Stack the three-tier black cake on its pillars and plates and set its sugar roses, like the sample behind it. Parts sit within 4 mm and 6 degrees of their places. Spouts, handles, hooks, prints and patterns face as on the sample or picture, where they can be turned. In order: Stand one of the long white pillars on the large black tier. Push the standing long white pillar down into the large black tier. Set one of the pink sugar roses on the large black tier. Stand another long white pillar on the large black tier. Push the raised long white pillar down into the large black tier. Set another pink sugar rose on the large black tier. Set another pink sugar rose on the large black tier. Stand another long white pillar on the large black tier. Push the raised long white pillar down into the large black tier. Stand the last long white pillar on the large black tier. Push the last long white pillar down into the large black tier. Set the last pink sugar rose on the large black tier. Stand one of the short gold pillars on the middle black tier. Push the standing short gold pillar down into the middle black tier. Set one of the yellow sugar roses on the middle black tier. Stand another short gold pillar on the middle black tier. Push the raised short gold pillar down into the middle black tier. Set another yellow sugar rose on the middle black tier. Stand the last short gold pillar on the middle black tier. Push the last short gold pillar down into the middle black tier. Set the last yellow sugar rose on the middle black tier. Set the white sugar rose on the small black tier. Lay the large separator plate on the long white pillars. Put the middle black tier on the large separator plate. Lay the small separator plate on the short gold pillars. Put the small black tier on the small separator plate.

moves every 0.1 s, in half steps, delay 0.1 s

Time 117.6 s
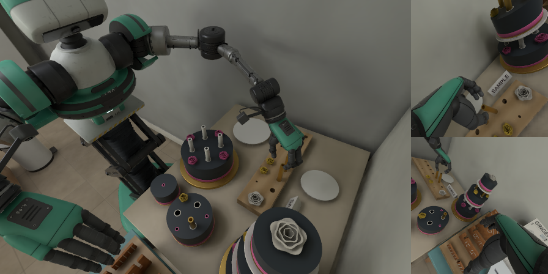C546 R439596279500600500597500476096t515488623i521606624m504606625r487607622l472604602e346594296 L545634342500600500441500581036t515479624i524428625m506428625r490460566l479461559e500580440

L506504501500498498500
hold
hold
hold
L498512500t500495500i500505500m500505500
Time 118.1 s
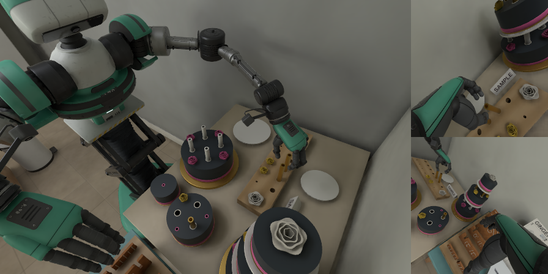C546 R439595279500600500597500476096t515488623i521606624m504606625r487607622l472604602e346594296 L549636343500600500440500580036t515479624i524428625m506428625r490460566l479461559e500580440

L498526500
L498536500t500495500i500505500m500505500
L500536500t500495500i500505500m500506500
L500532500t500496500i500505500m500505500e499508494
L498526500t500496500i500505500m500506500
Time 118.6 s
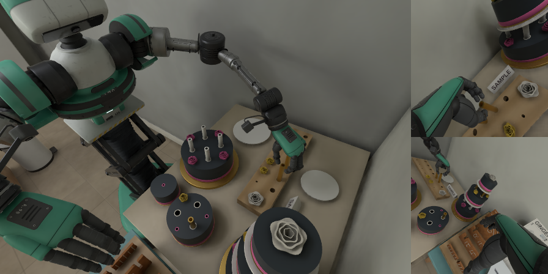C546 R439596279500600500597500476096t515488623i521606624m504606625r487607622l472604602e346594296 L549643343500600500440500580022t515472624i524435625m506435626r490460566l479461559e499583439

L500512498t500496500i500505500m500506500
Lt500496500i500505500m500506500
Lt500495500i500505500m500506500
Lt500495500i500506500m500506500
Lt500500499i500506500m500501500
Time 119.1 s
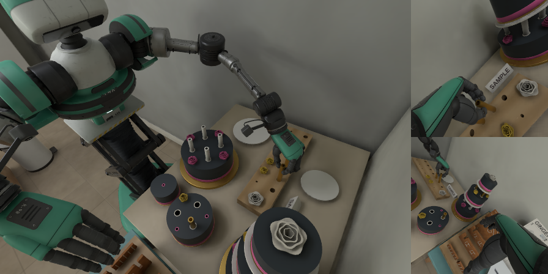C546 R439595279500600500597500476096t515488623i521606624m504606625r487607622l472604602e346594296 L548646342500600500440500580010t515468625i524442626m507443626r490460566l479461559e499584438

Lt500496498i499502499m500503498
Lt501490497i499502498m499504497r500499498l500500499
L500496502t501486496i499502498m499505497r500500497l500500497
L500478502t501489497m500504498l501500497
L498456500t501491498r500500497
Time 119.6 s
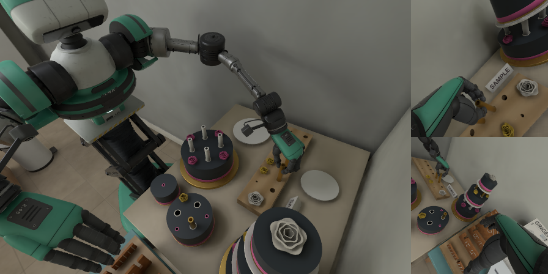C546 R439596279500600500597500476096t515488623i521606624m504606625r487607622l472604602e346594296 L549645343500600500440500580008t515466624i524443625m506444625r490460564l479461558e499584439

L492440497i499504499m500505498r500500497l501499498
L481436492l500500498
L454444484r500500497l500500498
L427458475l500500498e503474506
L403472467e500478500
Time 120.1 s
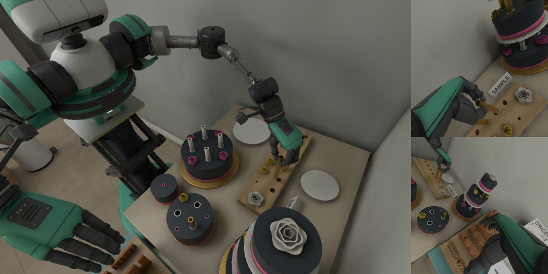C546 R439596279500600500597500476096t515488623i521606624m504606625r487607622l472604602e346594296 L542631341501600500440500580008t516466625i524443626m506444626r490460560l479461554e500579441

L392480462t500490497i499505498m500506498r500499497l500499498e499482490
L386486460500502502500t500488497i499506498e497488484
L386488462t500488496m499507497e496490476
L386486460r499499499l500499499e493490469
L384488461e490492461
